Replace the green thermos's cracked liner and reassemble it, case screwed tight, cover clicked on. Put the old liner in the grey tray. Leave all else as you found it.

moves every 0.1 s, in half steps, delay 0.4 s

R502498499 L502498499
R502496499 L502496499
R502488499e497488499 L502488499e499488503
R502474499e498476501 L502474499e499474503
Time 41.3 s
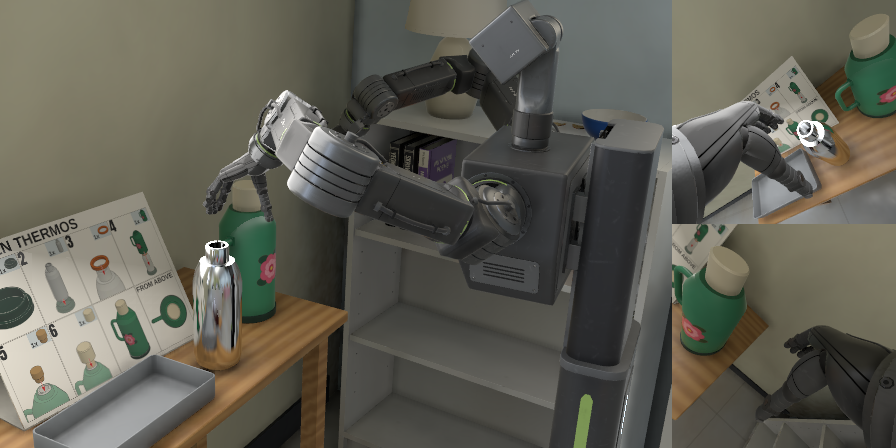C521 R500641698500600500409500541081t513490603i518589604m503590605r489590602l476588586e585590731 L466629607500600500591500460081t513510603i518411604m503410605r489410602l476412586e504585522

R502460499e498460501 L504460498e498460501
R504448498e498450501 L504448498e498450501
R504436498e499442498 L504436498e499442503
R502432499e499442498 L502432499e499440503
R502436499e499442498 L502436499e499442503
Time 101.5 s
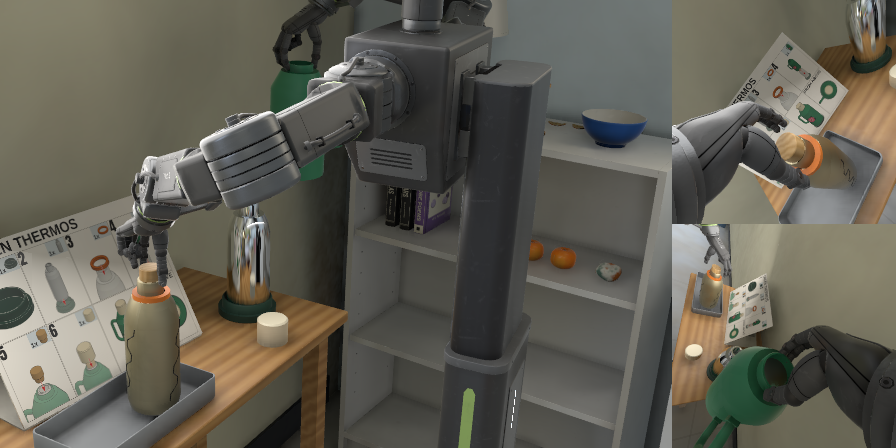C521 R485582696500600500407500463045t513509605i520567605m505566605r491536547l482535543e571559736 L433644575500600500560500420071t513503605i520419606m505419605r492466555l482467550e480574495

Lt500497500i500504500m500505500
Lt500497500i500504500m500502500
Lt500502500i500504500m500499500
Lt500499500i499500500m500502500
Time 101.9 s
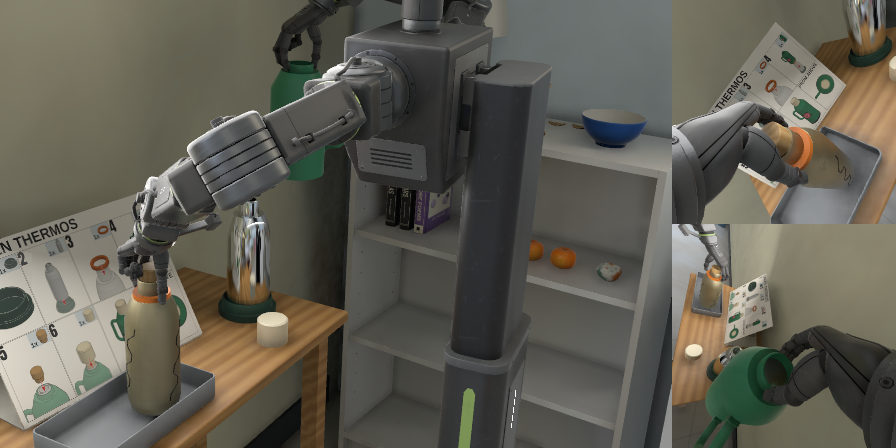C521 R485582696500600500407500463045t513509605i520567605m505566605r491536547l482535543e571559736 L433653575500600500560500420060t513498605i520425606m505426605r492466555l482467550e477575497

Lt500492500i499502500m500505499r500500499l500500499
Lt500493500r500500498l500500498
Lt500493500i500504500m500505499r500500497
Lt500492500i500505500m500506499l501500498
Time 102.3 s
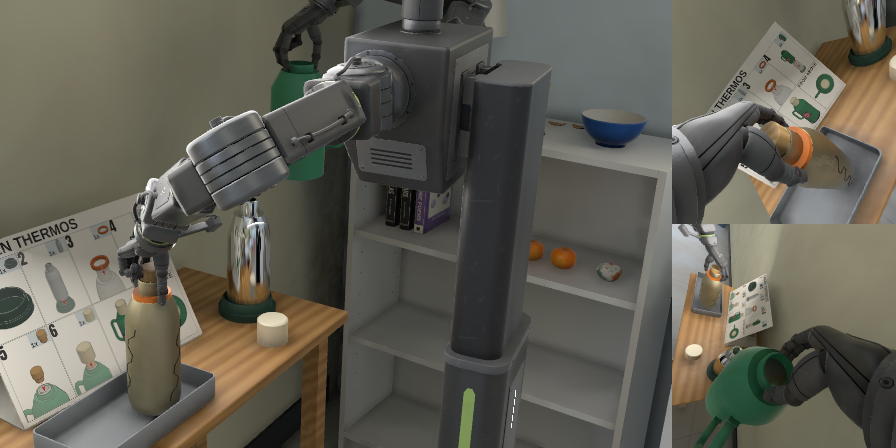C521 R485582696500600500407500463045t513509605i520567605m505566605r491536547l482535543e571559736 L433653575500600500560500420058t513498605i520428606m505427605r492466555l482467550e476575497

L504488499t500490500i500506500r500500498l501499498
L502468500t500489500i500506500m500507500r500500498
L502450500t500487499m500508499r500500498l500500498
L501438498t500486500i499507500r500500498l500500498
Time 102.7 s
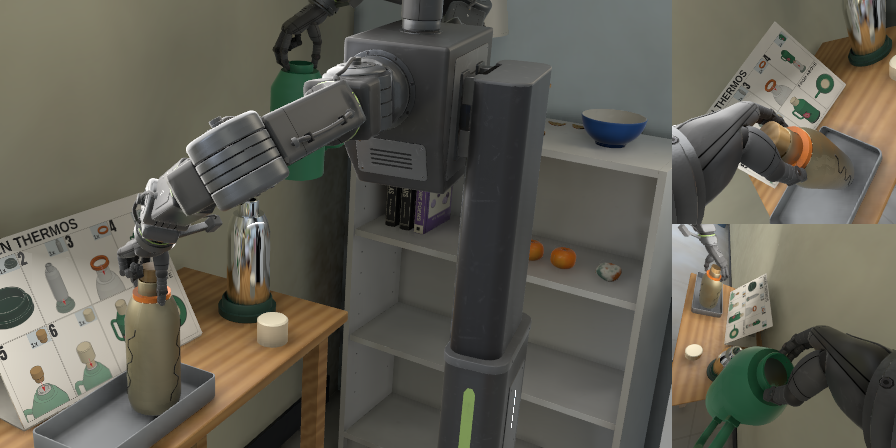C521 R485582696500600500407500463045t513509605i520567605m505566605r491536547l482535543e571559736 L433653575500600500560500420055t513496605i520428605m505429605r492466553l482467548e476575497

L504434501t500485499i499508499m500509498r500500498
L505434503
L508442519500502500500t501484499r500499498l500499498
L513456538500504500500
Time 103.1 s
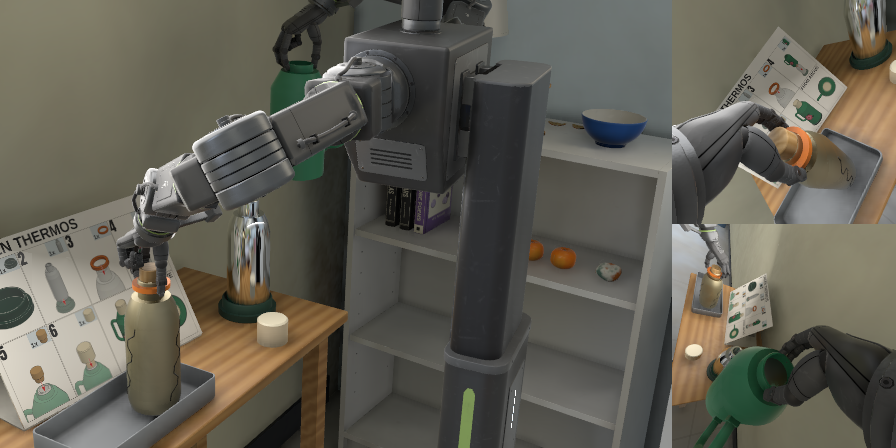C521 R485582696500600500407500463045t513509605i520567605m505566605r491536547l482535543e571559736 L433648575500600500560500420054t513495605i520429606m505429605r492466550l482467546e478574496

L522472567500506500500
L530486594500508500500
Re502498500 L537494613500508500500e396494565
L543498621500510500500i500506500m500508499r500499499l500499500
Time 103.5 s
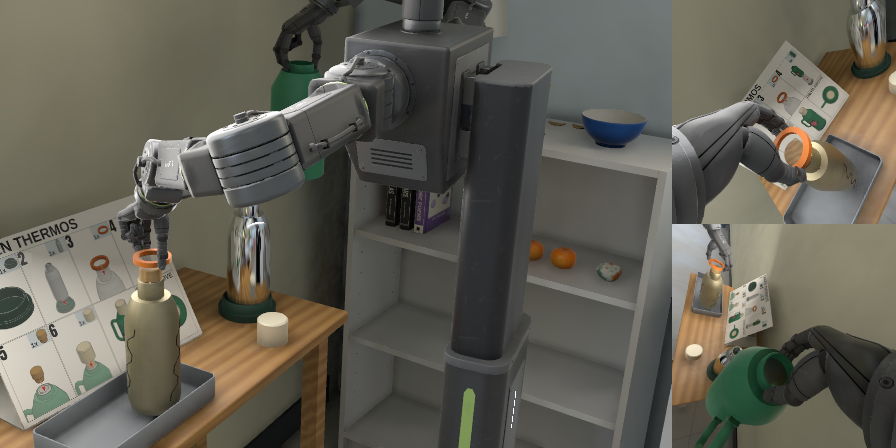C521 R485582696500600500407500463045t513509605i520567605m505566605r491536547l482535543e571559736 L433637577500600500560500420054t513496605i520430605m505430605r492466548l482466544e482573495

L543498623500510500500
L544498625500510500500
L544498625502510500500e398500626
L544498625502510501500e410502632
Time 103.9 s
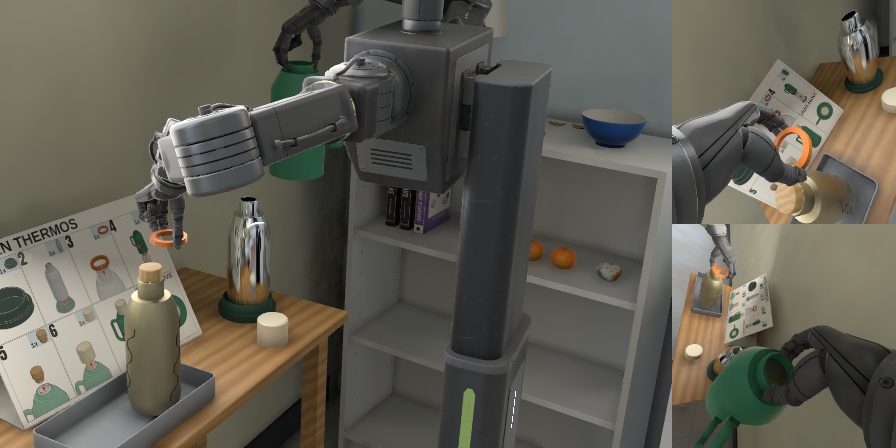C521 R485582696500600500407500463045t513509605i520567605m505566605r491536547l482535543e571558736 L438635593500600500556500417054t513496605i520430605m505430605r492465547l482465543e470573501

L544498625502510501500e422504641
L544498627502510501500
L544498625502510500500
L544498625502510500500
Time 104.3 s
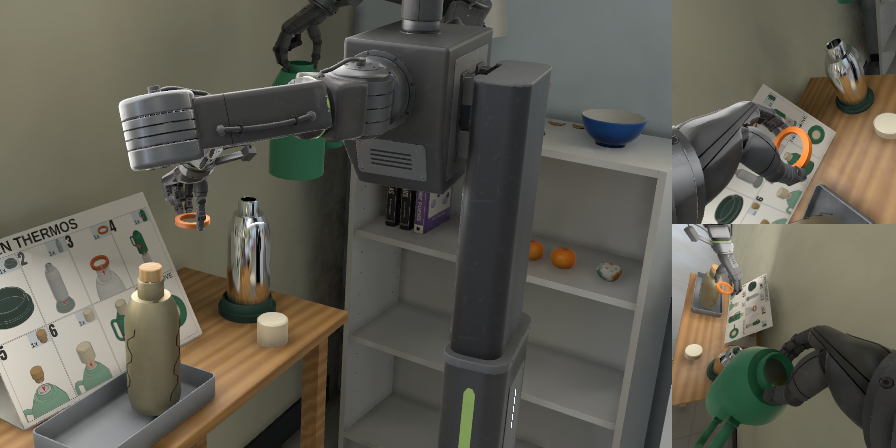C521 R485582696500600500407500463045t513509605i520567605m505566605r491536547l482535543e571558736 L445635615500600499551499414054t513496605i520429605m505429605r492464547l482465543e451572519

L544500625500510500500e474508644
L542498626500512502500e486504643
L541498624502512501500e499506638
L541498622502510501500e507508628
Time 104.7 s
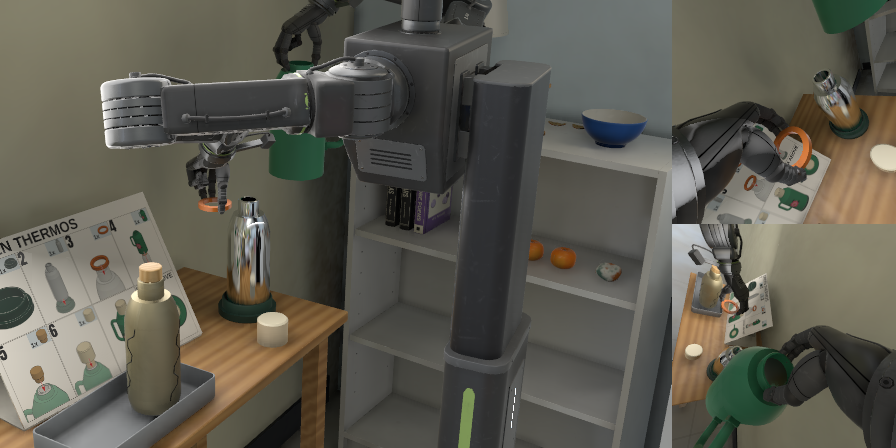C521 R485582696500600500407500463045t513509605i520567605m505566605r491536547l482535543e571558736 L451635636500600499546499411054t513496605i520429605m505429605r492464547l482465543e438573543

L537508604502508500500e513512608
L527524574502506500500
L514528542
L506520517
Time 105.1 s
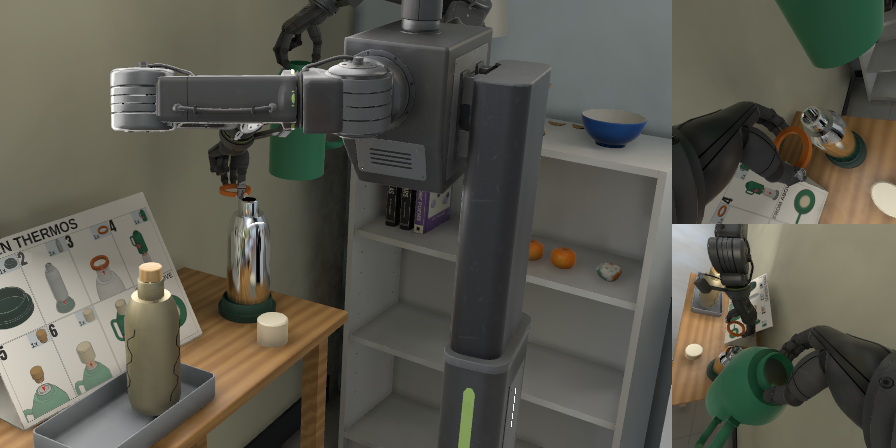C521 R485582696500600500407500463045t513509605i520567605m505566605r491536547l482535543e571558736 L457635655500600499541499409054t513496605i520429605m505429605r492464547l482465543e435574567

hold
L500502498
hold
hold
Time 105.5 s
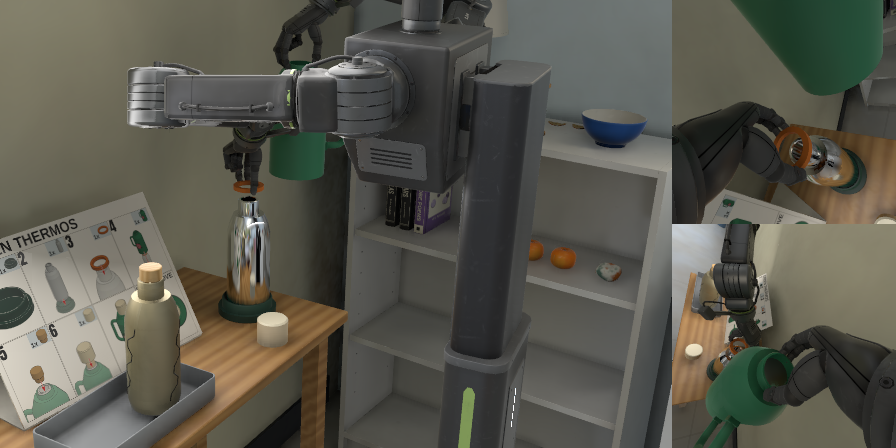C521 R485582697500600500407500463045t513509605i520567605m505566605r491536547l482535543e571558736 L463639671500600499537499407054t513496605i520429605m505429605r492464547l482465543e437577583

L500516500
L500532500
L502542500
L501544498t502485500i498507500
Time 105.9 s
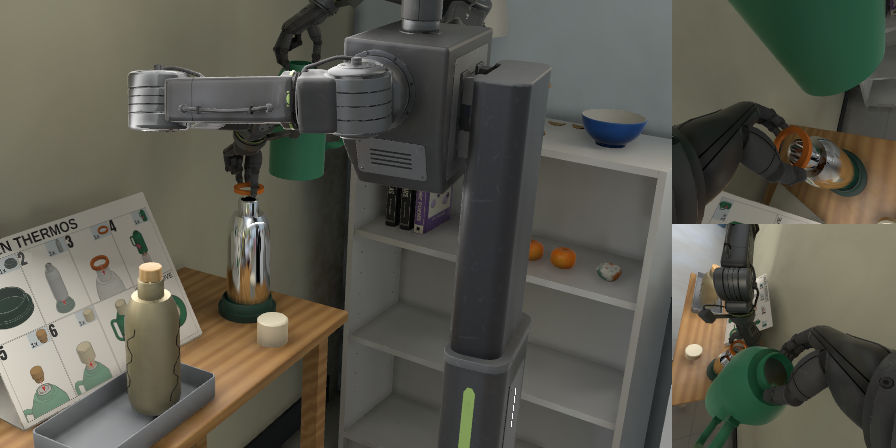C521 R485582696500600500407500463045t513509605i520567605m505566605r491536547l482535543e571558736 L462639671500600500537500407054t513496605i520429605m505429605r492464547l482465543e437578583

L501542498
L501540498t501488500i499505500m500507499
L501526498t499496500i501502500m500502500
L501514496t499500500i501499500m500499500
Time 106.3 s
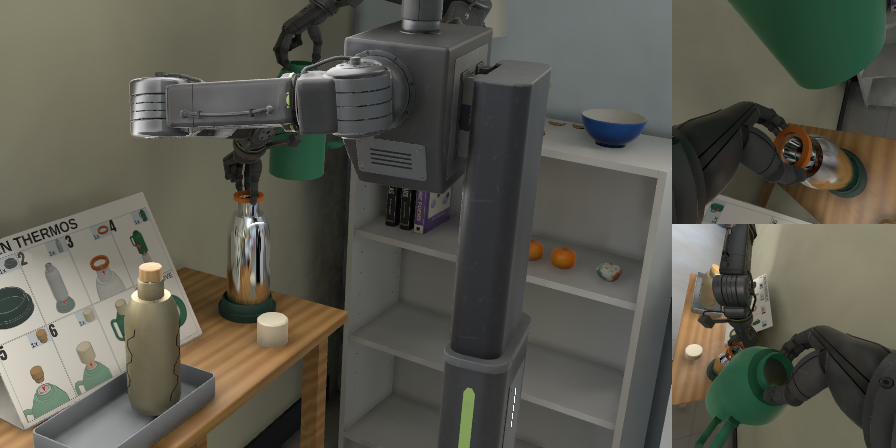C521 R485582696500600500407500463045t513509605i520567605m505566605r491536547l482535543e571558736 L462645672500600500537500407054t513496605i520429605m505429605r492464547l482465543e438581584

L501504496500498500500t499501500i501498500m500498500
Lt500501500i500498500m500498500
L501498498t500502500i500498500m500498500
Lt500505500i500493500m500493500r500501501l500501501
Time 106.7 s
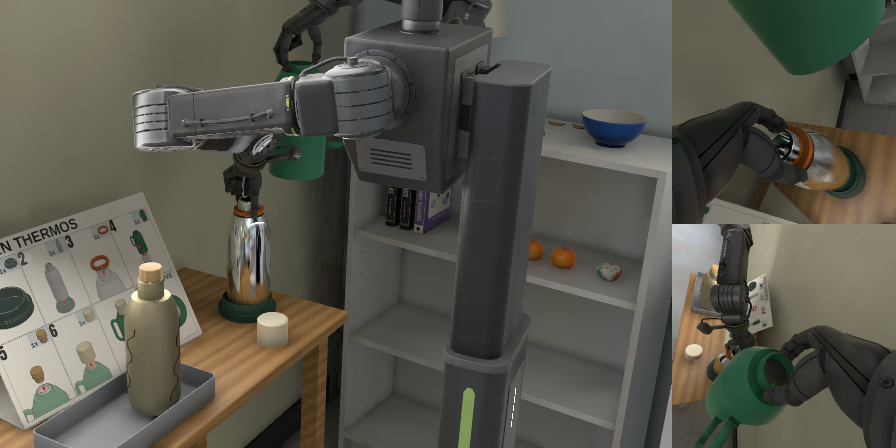C521 R485582696500600500407500463045t513509605i520567605m505566605r491536547l482535543e571558736 L462651672500600500537500407055t513497605i520429606m505429605r492464547l482465543e439586584

Lt500507500i500491500m500490500r500502503l500500502
Lt500504500r500501505l500501503
Ll501502505
L501478496m500499500r500500502e496480499
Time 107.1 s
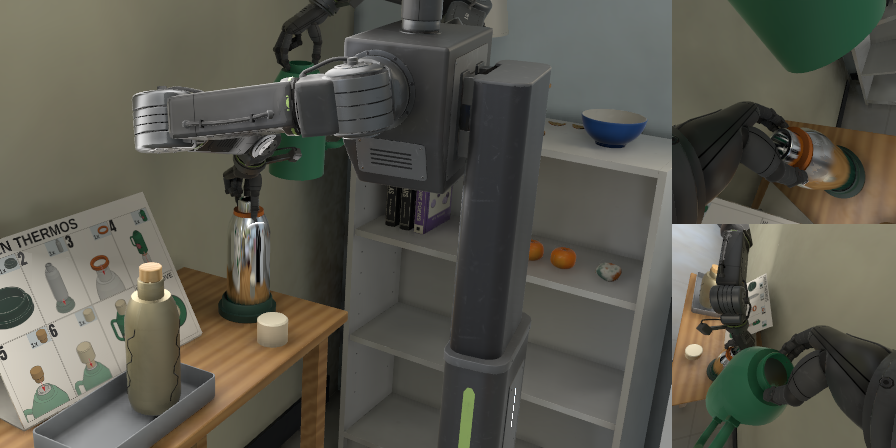C521 R485582696500600500407500463045t513509605i520567605m505566605r491536547l482535543e571558736 L462651672500600500538499407060t513499605i520426606m505426605r492464547l482465543e439586584

L501454496r500500502l500500501
L499434488l500500502
L495428479t500499500i499501500m500501500r500500503
R492498485500490500500 L486442448500496500500t500494500i499507500m500507500
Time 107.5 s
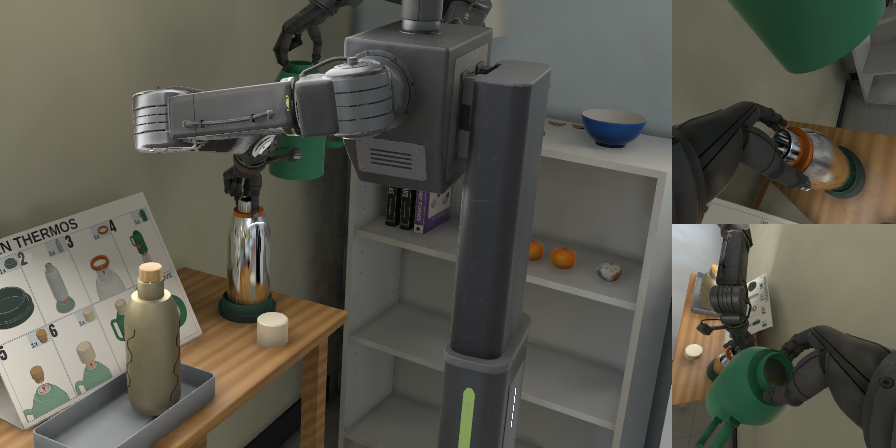C521 R485582696500600500407500463045t513509605i520567605m505566605r491536547l482535543e571558736 L462651672500600500538499407074t513504605i520418606m505417605r492466552l482467547e439586584

R479498470500478500500 L476462415500494500500t500489500i500510500m500511500e483468418
R460498452502462500500 L468480388500492500500t500496500i500501500m500502500e487480392
R447498439502448500500 L460488372500490500500t499501500i500499500m500501500e493480374
R440498430500440500500 L458492364500490500500t499498500i500503500m500503500
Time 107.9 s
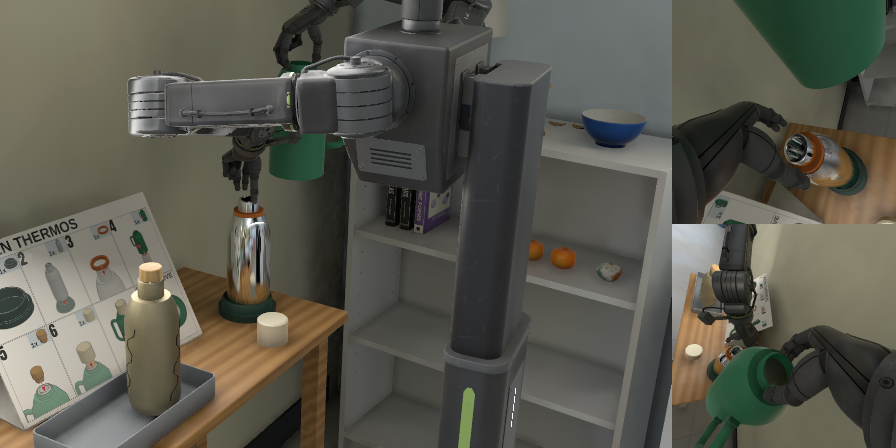C521 R485582696500600500407500463045t513509605i520567605m505566605r491536547l482535543e571558736 L462641670500600500538500408072t513503605i520419606m505418605r492466554l482467550e437580583

R436500427498436500500 L459494362500490500500t500497500i500503500
R436500427499436502500 L462492363498490500500i500503500
R438500428499436502500 L462492363498490499500t500500499i500499500m500501500e543484348
R446500435499442502500 L462492363498490499500t500496500i500502500m500503500e557482347
